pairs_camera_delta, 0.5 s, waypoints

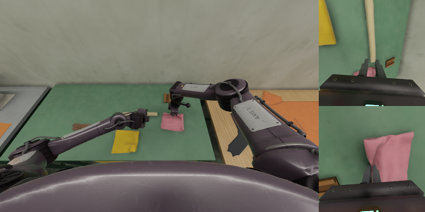R 108 66 838, -1 60 80, -14 79 -60, 5. L -94 70 724, 11 -1 99, 16 -99 -3, 20. Base. Head 0 56. Camera 1642, 0 -55 -83

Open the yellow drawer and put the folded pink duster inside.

R: position x=+0 y=-14 z=-29 rotation rx=+2.9 ry=+0.4 rz=-0.3 grip=-5 | L: position x=+0 y=+0 z=+0 rotation rx=+0.0 ry=-0.1 rz=+0.1 | base forward=+0 left=+0 turn_left=+0.0
